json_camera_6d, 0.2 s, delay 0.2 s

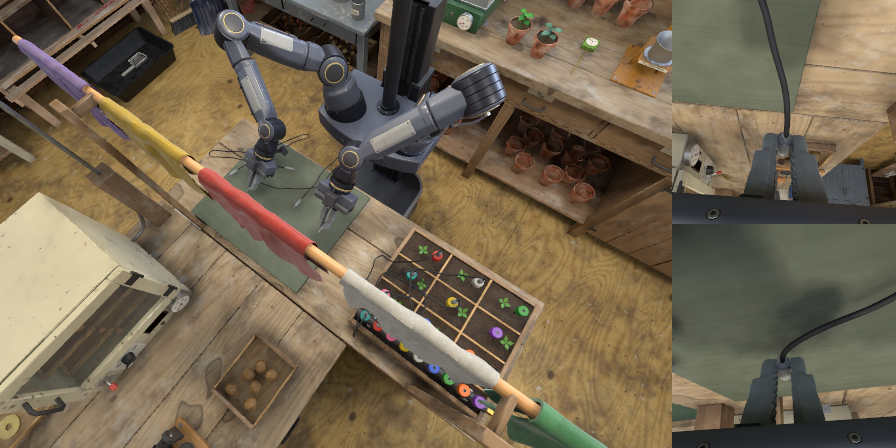R -301 -139 1127, -43 72 54, 70 64 -30, 11. L -34 -2 927, -36 79 51, 81 53 -25, 11. Base. Camera 1018, -5 -38 -92
{"right": {"position": [-0.301, -0.139, 1.127], "rotation": [0.562, -0.251, 0.788, 0.704, 0.645, -0.297], "gripper": 0.011}, "left": {"position": [-0.034, -0.002, 0.927], "rotation": [0.467, -0.321, 0.824, 0.810, 0.529, -0.253], "gripper": 0.011}, "base": [0.000, 0.000, 0.000]}

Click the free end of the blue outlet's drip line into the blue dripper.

{"right": {"position": [-0.305, -0.173, 1.049], "rotation": [0.793, 0.048, 0.607, 0.434, 0.654, -0.619], "gripper": 0.000}, "left": {"position": [-0.020, -0.016, 0.870], "rotation": [-0.001, -0.486, 0.874, 0.923, 0.336, 0.188], "gripper": 0.000}, "base": [0.000, 0.000, 0.000]}
